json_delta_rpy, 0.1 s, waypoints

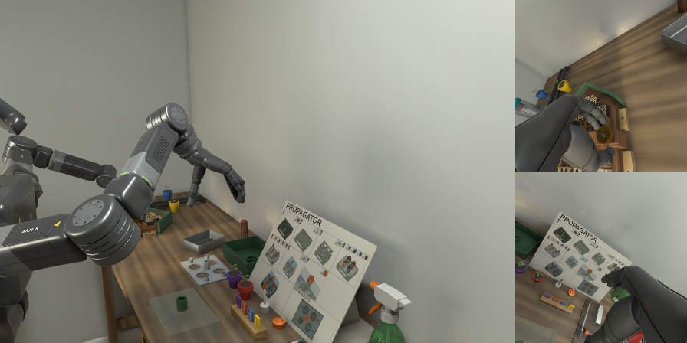R 525 -140 383, 0 0 -100, 100 9 0, 96, tips 15 -12 123, 21 106 124, 4 106 125, -13 107 122, -28 104 102. L 334 625 85, -1 -1 -100, -83 -56 1, 36, tips 15 -21 124, 24 -73 125, 6 -72 125, -10 -41 65, -21 -39 59. Base. Camera 343 -1151 713, 27 93 -25, 96 -28 -1

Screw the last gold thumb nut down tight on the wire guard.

{"right": {"position": {"x": -0.8, "y": 0.2, "z": 0.2}, "rotation": {"roll": 0.0, "pitch": 0.1, "yaw": 0.0}, "thumb": {"thumb_x": 0.0, "thumb_y": 0.1, "thumb_z": 0.0}}, "left": {"position": {"x": 0.1, "y": 0.5, "z": 0.0}, "rotation": {"roll": 0.4, "pitch": -0.1, "yaw": 33.2}, "thumb": {"thumb_x": 0.2, "thumb_y": -0.6, "thumb_z": 0.0}, "index": {"index_x": -0.2, "index_y": 0.5, "index_z": 0.0}, "middle": {"middle_x": 0.0, "middle_y": 0.1, "middle_z": 0.0}, "ring": {"ring_x": 0.0, "ring_y": 0.1, "ring_z": -0.1}, "little": {"little_x": 0.6, "little_y": -0.2, "little_z": 0.2}}, "base": {"forward": -0.1, "left": 0.4, "turn_left": 0.0}}
